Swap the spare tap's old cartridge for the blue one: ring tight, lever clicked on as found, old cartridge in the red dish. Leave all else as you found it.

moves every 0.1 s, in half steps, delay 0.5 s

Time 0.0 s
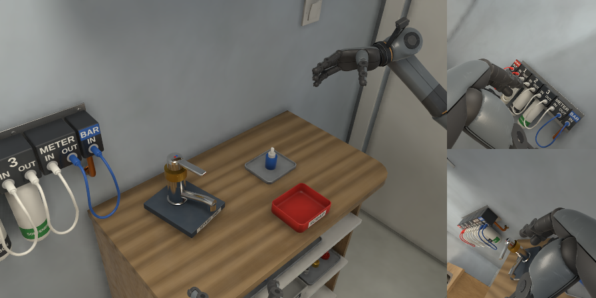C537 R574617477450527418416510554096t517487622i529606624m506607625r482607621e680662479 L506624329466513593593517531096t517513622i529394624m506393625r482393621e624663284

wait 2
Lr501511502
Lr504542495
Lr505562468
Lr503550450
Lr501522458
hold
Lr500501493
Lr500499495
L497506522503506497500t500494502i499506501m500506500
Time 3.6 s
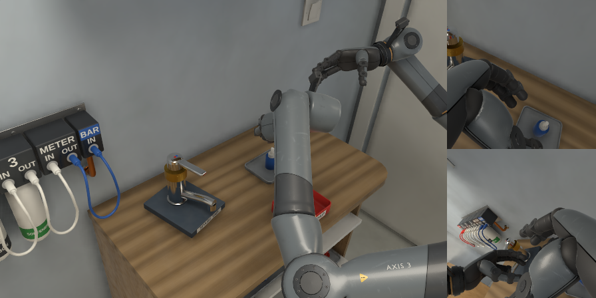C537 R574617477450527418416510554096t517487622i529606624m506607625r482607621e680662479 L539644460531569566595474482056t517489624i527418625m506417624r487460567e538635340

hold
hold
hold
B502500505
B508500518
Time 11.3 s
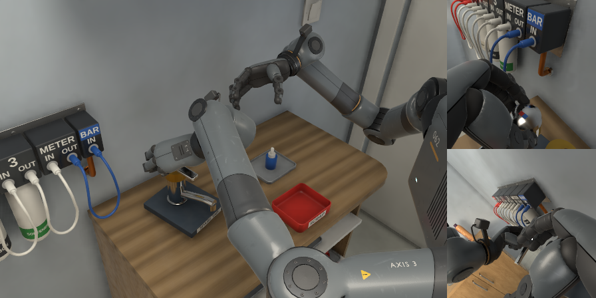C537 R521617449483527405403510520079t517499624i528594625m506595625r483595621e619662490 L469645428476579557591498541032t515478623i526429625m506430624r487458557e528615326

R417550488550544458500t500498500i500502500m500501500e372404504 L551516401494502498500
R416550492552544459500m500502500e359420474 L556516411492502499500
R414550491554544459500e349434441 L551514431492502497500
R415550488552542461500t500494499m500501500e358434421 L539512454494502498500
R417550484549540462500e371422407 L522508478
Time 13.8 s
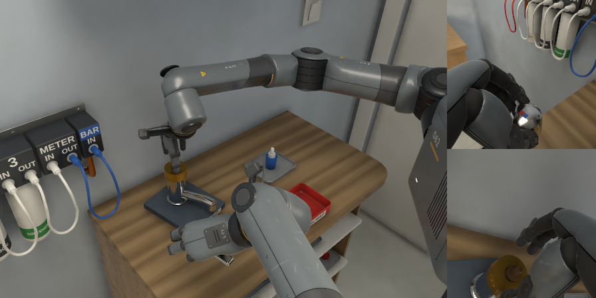C537 R472658446500600500473500596062t517509624i527588625m506587625r484587621e554609472 L488651377477581554592500539032t516478623i526428625m506430624r486457557e551610277

R500502500
hold
hold
Rt500506500i500496500m500494500r500495500 Lt505455479m500520491
Rt500511500i499490500m500489500r501489500
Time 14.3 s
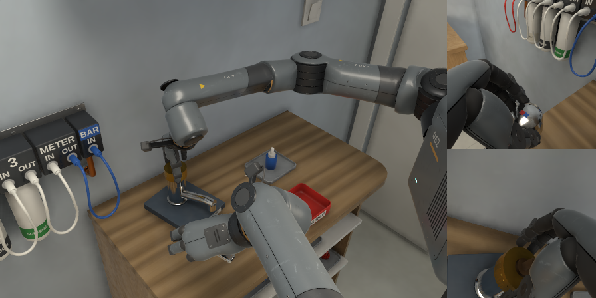C537 R472667447500600500472500596064t517507624i527587625m506587625r484587621e554611472 L488651377477581554592500539032t519478623i526428625m506431624r486457557e551610277

Rt500512500i499489500m500488500r501488500
Rt500506500i499489500m500501500r501488500
Rt501508499i500497499m500497499r500498500
Rt502527495i499488498m500492498
R501500498t504543486i498477494m500485496
Rt505547484i498473494m500484496
R500498500500492500500t505547482i498471492m500481495r500499500
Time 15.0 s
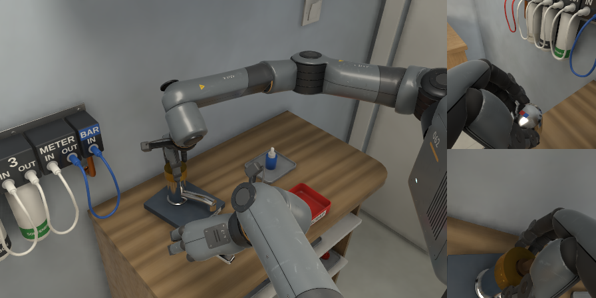C537 R472667447500600500473500596051t517513624i526579625m506581625r485576621e554611472 L488651377477581554592500539032t518478623i526428625m506431624r486457557e551610277

R501498503500478500500m500480495r500497500
R501500503500462500500
R501498503500452500500t507547482
R501498503499446502500
R501498503499444502500
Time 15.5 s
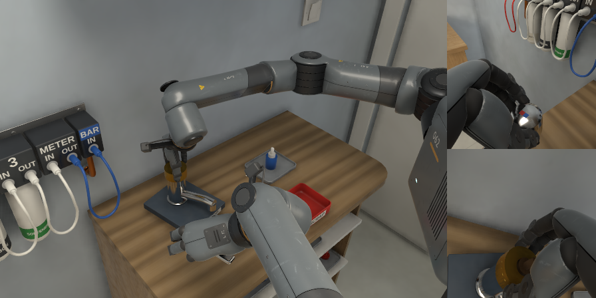C537 R472667446500600500472500596048t516516623i527579625m506582625r485575621e554611472 L488651377477581554592500539032t518478623i526428625m506431624r486457557e551610277

R501498504501456503500 Lt505455480m500521491
hold
R499498504500496500500
R499498504500500500500
Rt508547482
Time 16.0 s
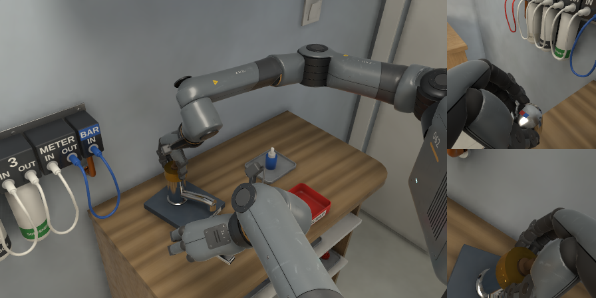C537 R472667446500600500436500577048t515516624i526579625m506582625r485572621e559611480 L488651377477581554592500539032t518478623i526428625m506431624r486457557e551610277

Rt504526494i499485497m500490498
R500498500t499500500i500499500m500499500
Rt500499500i500501500m500501500r500501500
Rt500499500i500501500m500502500r500502500
R501498498t500499500i500502500m500502500r500503500
Rt500499500i500502500m500503500r500504500
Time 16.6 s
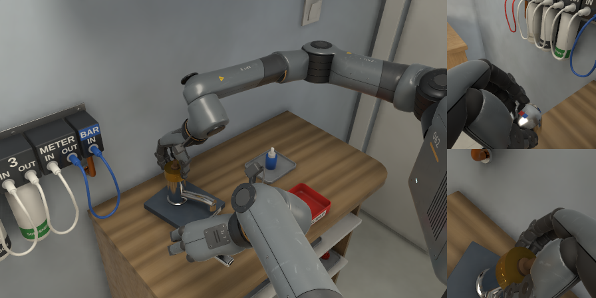C537 R473667446500600500426500567048t515516624i526579625m506582625r485572621e563610485 L488651377477581554592500539032t516478623i526428625m506431624r486457557e551610277

R506500506t501491499i501508500m500507500r499512500
R516500520t501491500i501509500m500508500r499512500
R526500522t501494500i500505500m500504500
R532500505t501499500i500499500m500499500
R517500482t501501500m500497500
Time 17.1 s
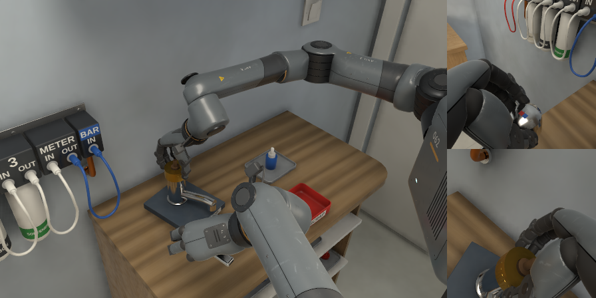C537 R473667446500600500426500567054t515513624i527581625m506584625r485574621e562610484 L488651377477581554592500539032t516478623i526428625m506431624r486457557e551610277

R486500468m500497500
R463500453t500501500i499494500
R459500448i499493500
R466498446i500495500m500496499
R477500443i500500501m500494499
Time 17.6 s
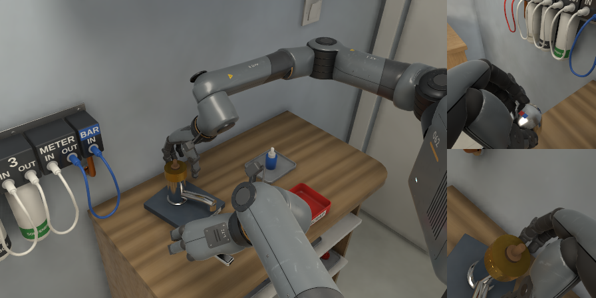C537 R478667449499600500426500567069t517505623i528591625m506590625r484587621e566609489 L488651377477581554592500539032t516478623i526428625m506431624r486457557e551610277

R494498439i500501500r501494500e477510462
R516500440m500500501r501491500
R539500454r501488500 Lt508455480m500522490
R558500480i500501500m500501500r501487500
R563502509r501491500 L505496504
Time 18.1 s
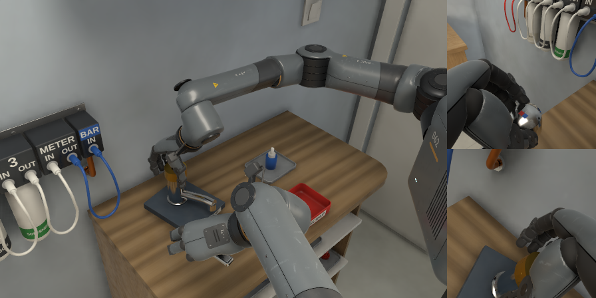C537 R469667438500600500426500567065t517506623i527586625m506588624r483594621e558610479 L488651377477581554592500539032t516478623i526428625m506431624r486457557e551610277

R555502530
R547504542r500500501
R542504549r500504501 L497500501
R537506557m500506501r500505500
R528508560m500508501r500505500
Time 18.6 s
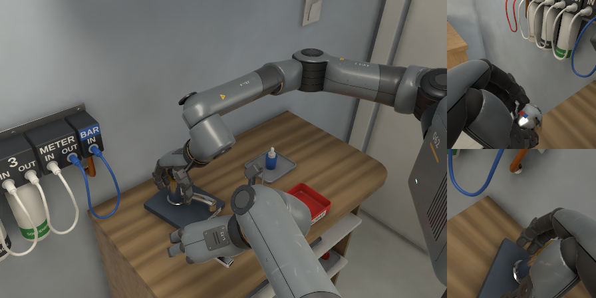C537 R476666426499600500425499566065t517506623i527587625m506587625r484583620e556611475 L488651376477581554592500539032t517478623i526428625m506431624r486457557e551610276

R511508559m500507501 L499500504
R491508558m500501500 L498500499
R467506546i501508500m500499500 L497500497
R447506532i501511500 L496502499
R436506508i501515500m500499500
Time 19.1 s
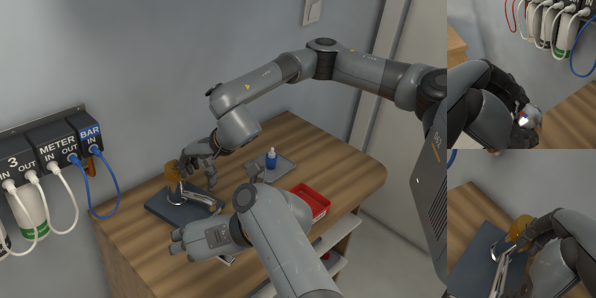C537 R489665437498600500425499567063t517506623i527584625m506586625r484585621e565609487 L488651377477581554592500539032t517478623i526428625m506431624r486457557e551610277

R433506475i501513499 L493504495
R442504453i500504499 L497502490501500498500
R456498449i500499500
R466496450i500496500 L504496501
R470498452i499494501m500493499 L502498505
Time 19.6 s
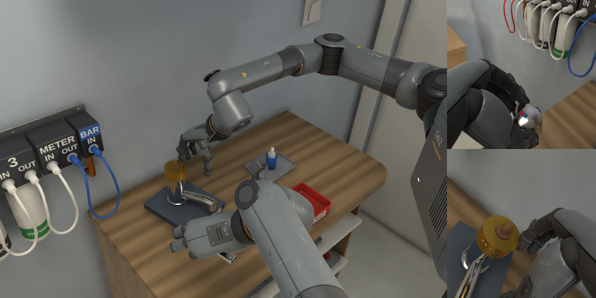C537 R486666450499600501427499568062t517506623i527581625m506588625r484587621e570609492 L489650378477581554592501539032t517478623i526428625m506431624r486457557e551610277

R481498445m500493499 L501500504
R500498439m500498500r501492500
R525498445r501489500
R547498461m500501500r501487500e500506500
R559498489m500501500r501489500e514506522
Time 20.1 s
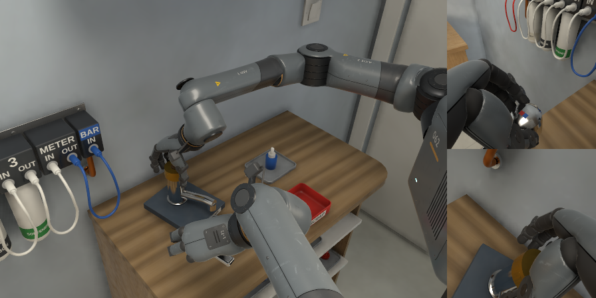C537 R470667439500600500426500567069t517506623i528591624m506590625r483594621e559610480 L488651377477581554592500539032t517478623i526428625m506431624r486457557e551610276

R562500517r501493500
R554502533r500499500 L502498507
R544506543r500502500
R539506552r500505500 L498500499
R535508557m500508501r500505501
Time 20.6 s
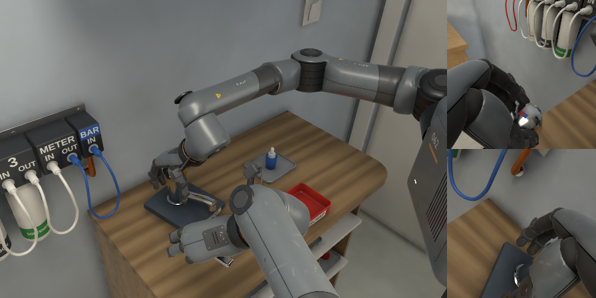C537 R474666426499600500425500566065t517506623i527588625m506587624r484586621e555611474 L488651376477581554592500539032t517478623i526428625m506431624r486457557e551610277

R521510560m500510501
R504508561m500507501r500502500 L497500501
R483506555m500501500
R460506543i501509499m500498499 L497502497
R443506525i501513499 L496502499
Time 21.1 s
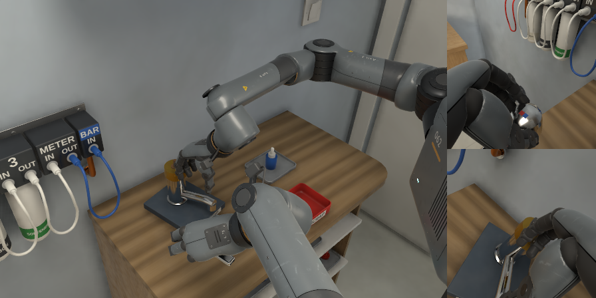C537 R487665435498600501425498567062t517506623i527588625m506582624r484585621e564610486 L488651377477581554592500539032t517478623i526428625m506431624r486457557e551610277

R433506498i502516499m500498500
R435504467i501511499 L493502495
R447502452i500502500
R458496451500502500500i500498501 L504498495
R461498455500512500500i499495501 L505498504
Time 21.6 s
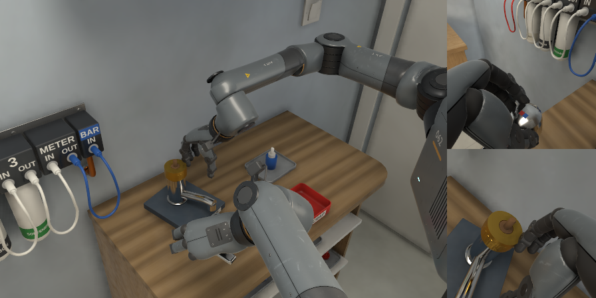C537 R488665448499600500427499568060t517506623i526577625m506589625r484587621e571608493 L489650377477581554592500539032t517478623i526428625m506431624r486457557e551609277

R468500476500522500500i499494501m500494500
R480500510500524500500r500495500 L499500502
R503500535499524502500m500499500r501494500
R530498542499526502500i500499500m500501500
R538498532500520500500r500499500
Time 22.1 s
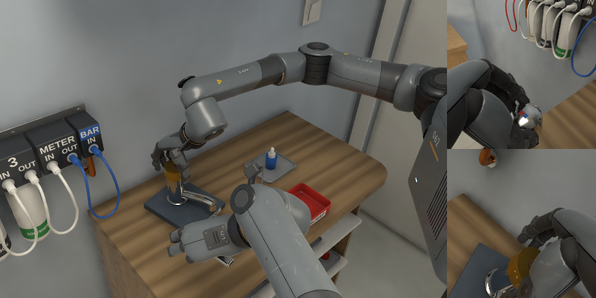C537 R472666442500600500427500568071t517506623i528594624m506592625r484589621e560610482 L488651376477581554592500539032t517478623i526428625m506431624r486457557e551609276

R520500515r500501500
hold
R497500497
hold
R501498498t500506500i500495500m500494500r501494500
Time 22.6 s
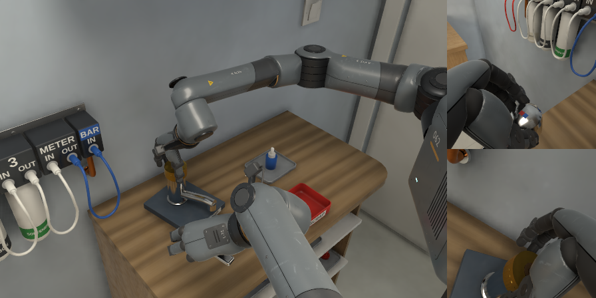C537 R470666445500600500443500582065t517506623i527588625m506587625r484587621e557610477 L488651377477581554592500539032t517478623i526428625m506431624r486457557e551610277

Rt500512500i499489500m500489500r501488500
Rt500512500i499488500m500488500r501488500 L501498498
Rt500502500i500499500m500499500r500497500
Rt501519497i499492499m500496498
Rt503538490i499482496m500490497
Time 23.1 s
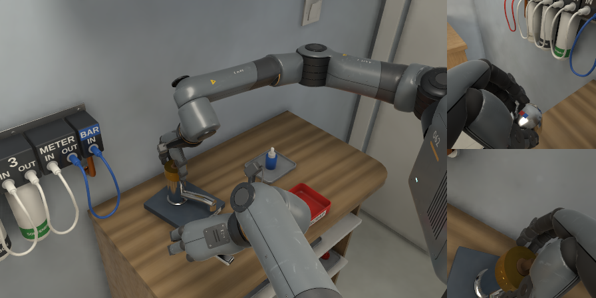C537 R473666447500600500447500585065t517506623i527587625m506588625r484587621e558610479 L488651377477581554592500539032t517478623i526428625m506431624r486457557e551610277

Rt505545484i498475494m500486496
Rt506543485m500485496
R500500500500482500500t507545483i498470493m500480496r500495500
R500500500500448500500e527504537
R501498503499436502500
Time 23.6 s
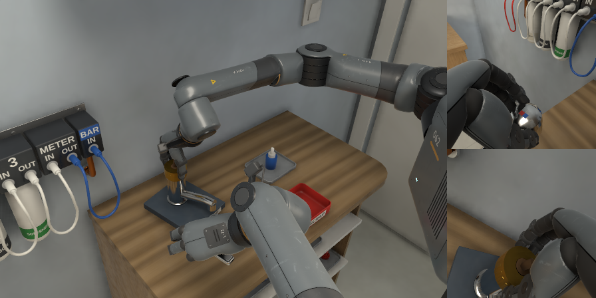C537 R473666446500600500447500585050t516515623i527580625m506582625r485578621e558610479 L488651377477581554592500539032t517478623i526428625m506431624r486457557e551609277

R501496503499448502500
R499492502500458500500t508543485i498473494m500481496
R499492502500464500500t507540487i498475495m500482496
R499492502499472502500t507538488i498476495m500484496
Rt506536489i498478495
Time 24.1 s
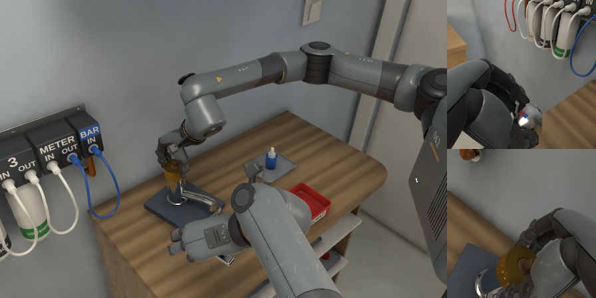C537 R473666446500600500428500569048t515517623i527580625m506582625r485574621e561610483 L488651377477581554592500539032t517478623i526428625m506431624r486457557e551610277

Rt505534490i498478496m500485496
R498496499500500500500t504534491i498479496m500486497 L500500500
Rt504533491
Rt504534491
R500496500
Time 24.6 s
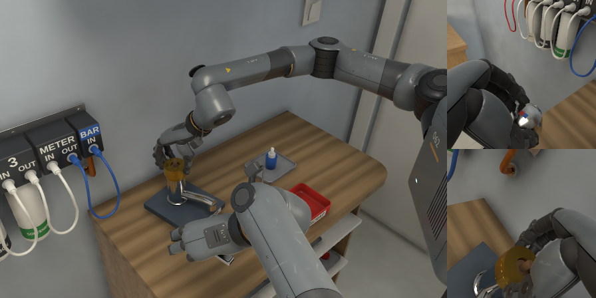C537 R473665447500600500409500541048t517516624i527580625m506582625r485573621e568610490 L488651377477581554592500539032t517478623i526428625m506431624r486457557e551610277

R502492501t505538488i498477495m500485496
R502482501t505539488i498476495m500484496
R501470498t505540487i498475495
R504458501t505541486i498474494m500483496
R510452508
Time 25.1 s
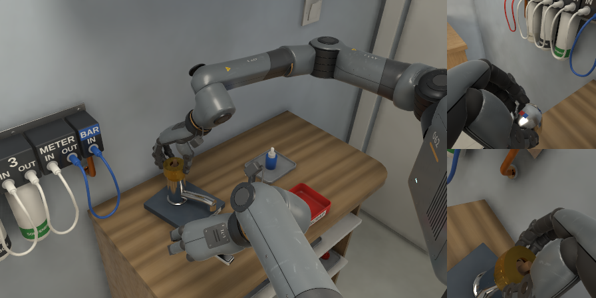C537 R473665447500600500408500540048t517516624i527580625m506581625r485573621e568610490 L488651377477581554592500539032t517478623i526428625m506431624r486457557e551610277

R521458520
R536472538
R547498548
R553526554t506540487i498475495
R550552551
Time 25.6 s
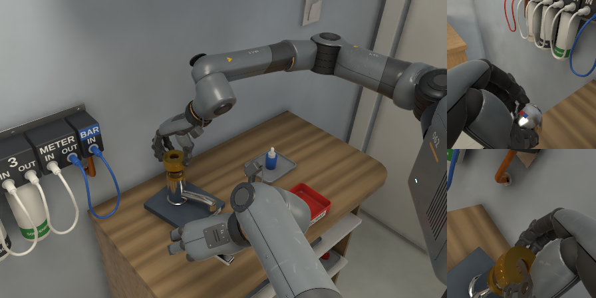C537 R473657447500600500409500541048t516516623i527580625m506581625r485573621e568607491 L488651377477581554592500539032t517478623i526428625m506431624r486457557e551610277

R543572547t505539488i498476495m500484496
R539584541
R536586536 L501500498
R534584535
R531582534t505538488
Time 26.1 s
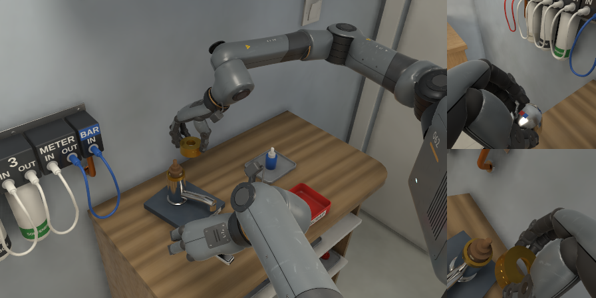C537 R484657458499600500409499540048t517516623i527580625m506581625r485573621e579604499 L488651377477581554592500539032t517478623i526428625m506431624r486457557e551610277

R525574526
R516562516
R508546507
R504530501
R502518501
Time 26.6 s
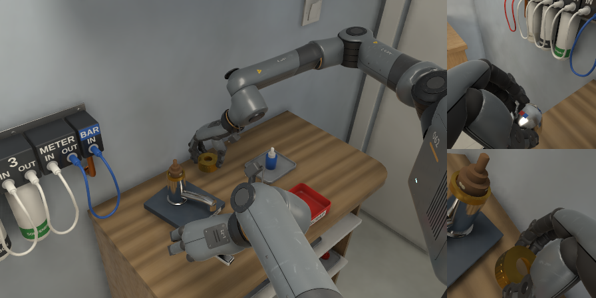C537 R494680469500600500408500540048t517516623i527580625m506581625r485573621e590609505 L488651377477581554592500539032t517478623i526428625m506431624r486457557e551610277

R502510501
R500506500
hold
R502504501
L499500502
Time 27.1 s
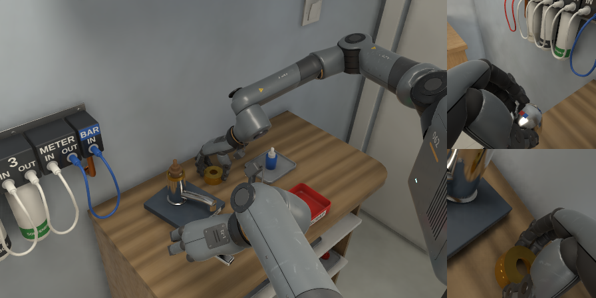C537 R497694472500600500408500540048t517516623i527580625m506581625r485573621e592613506 L488651377477581554592500539032t517478623i526428625m506431624r486457557e551610277

hold
Rt502520496i499488498m500492498
R500500500t501500500i500499500m500499500 L500498500
Rt500499500i500501500m500501500r500501500
R501500498500502500500t500499500i500501500m500501500r500502500
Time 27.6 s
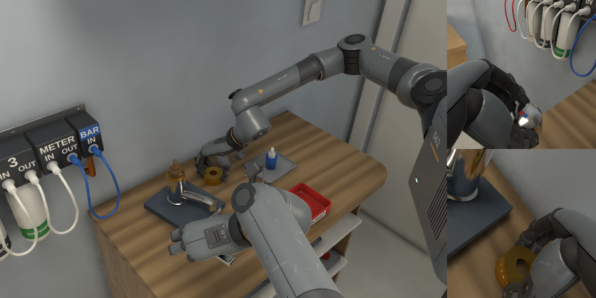C537 R497694472500600500408500540048t517516623i527580625m506581625r485573621e592614506 L488651377477581554592500539032t517478623i526428625m506431624r486457557e551610277

R501500498t500499500i500502500m500502500r500503500
Rt500498500i500503500m500503500r500504500
R500494500500498500500t500491500i501507500m500508500r499510500
R500482500t500493500i500505500m500505500r499509500
R497464497500502500500t500497500i500501500m500501500
R493444489500504500500i500498500m500497500
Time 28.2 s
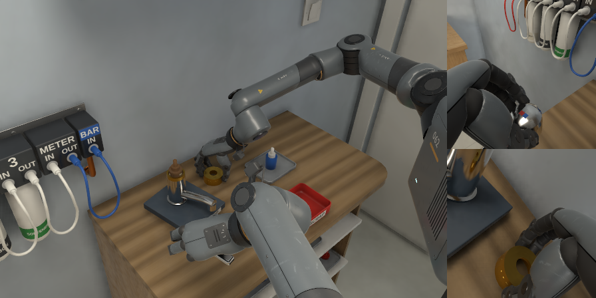C537 R497694472500600500409500541053t517513623i527582625m506583625r485574621e592614505 L488651377477581554592500539032t517478623i526428625m506431624r486457557e551610277

R482428479500508500500m500496500 L501500498
R473418469500514500500t500501500
R465412460500516500500i500499500
R461408459500518500500
R460412457501518498500
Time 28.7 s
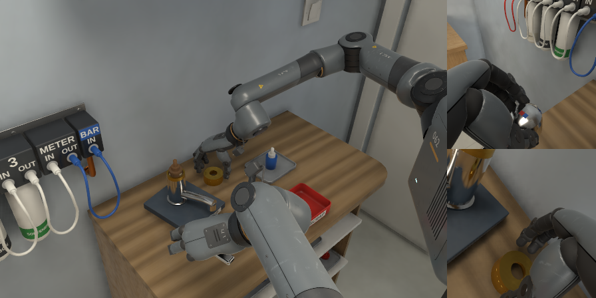C537 R497689472500600500409500541065t516506624i527587625m506589625r484585621e592612506 L488651377477581554592500539032t517478623i526428625m506431624r486457557e551610277

R455418453501518498500
R450436449500518500500 L500498500
R446460443500516500500
R453482448502514501500
R465494460502510501500
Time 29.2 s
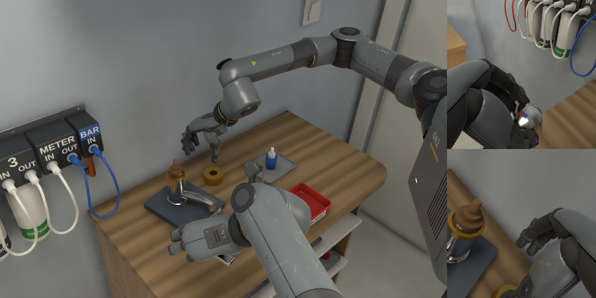C537 R489668464500600500415500552062t517507624i527586625m506586625r484585621e584608502 L488651377477581554592500539032t517478623i526428625m506431624r486457557e551610277

R478498478
R492498493499502502500
hold
hold
hold
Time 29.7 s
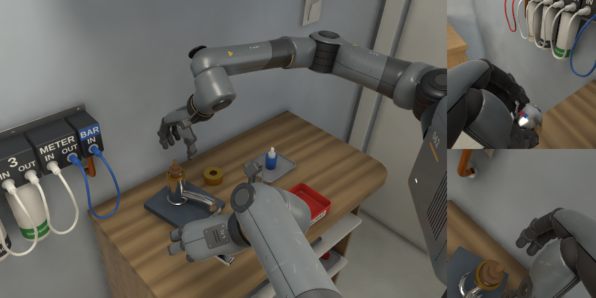C537 R475653448500600500425500566062t517507624i527585625m506586625r484585621e566605489 L488651377477581554592500539032t517478623i526428625m506431624r486457557e551610277

R501506498t500506500i500495500m500494500r501494500
R500514500t500511500i499489500m500489500r501489500
R500522500t500512500i499489500m500489500r501490500
R500528500t501511499i500494499m500497499r500495500
R502530501t500499500i500498500m500498500
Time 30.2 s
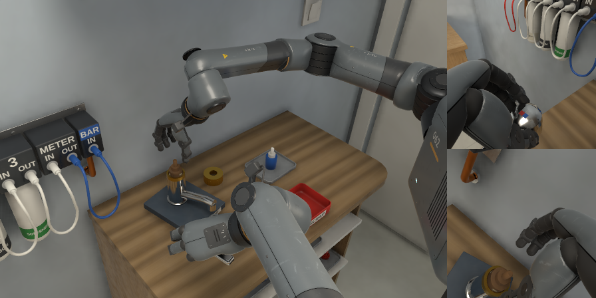C537 R473653447500600500426500567062t517507624i527585625m506586625r484585621e563605485 L488651377477581554592500539032t517478623i526428625m506431624r486457557e551610277

R502528501t500501500i500499500m500498500r500499500
R500522500t501513498i499491499m500494499
R500520500t500501500i500499500m500499500
R502518501
R502516501
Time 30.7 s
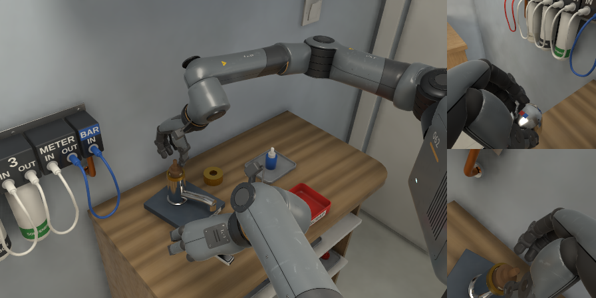C537 R473657447500600500426500567038t517520623i526574625m506575625r485575621e563607485 L488651377477581554592500539032t517478623i526428625m506431624r486457557e551610277

R500514500
R500514500
R500512500
R502508501
R501504503
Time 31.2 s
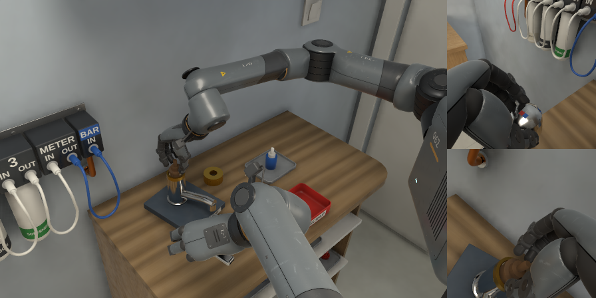C537 R473664447500600500426500567034t517522623i526572625m506573625r485574621e563610485 L488651377477581554592500539032t517478623i526428625m506431624r486457557e551610277

hold
hold
R500502500
Rt500502500i500497500m500497500r500498500
Rt500504500i500495500m500495500r500495500
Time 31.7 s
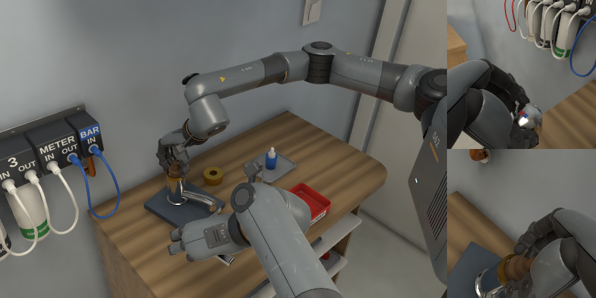C537 R473667447500600500426500567036t517520623i526573625m506573625r485574621e563611485 L488651377477581554592500539032t517478623i526428625m506431624r486457557e551610277

Rt500504500
Rt500504500i500495500m500501500r500495500
Rt501508498i500496499m500498499r500495500
Rt503526492i499486496m500492498
Rt505540483i498476491m500487496
R500500500t505543479i498473489m500487495
Rt506543479i498471488m500485494r500498500
R500500500m500484495r500497500
